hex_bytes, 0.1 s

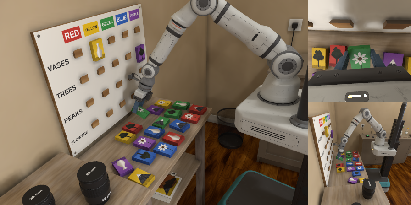R -139 606 1078, -38 92 6, 39 10 92, 55. Camera 1436, -4 47 88, 100 9 0

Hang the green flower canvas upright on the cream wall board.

82E7DB7E88138CF821818
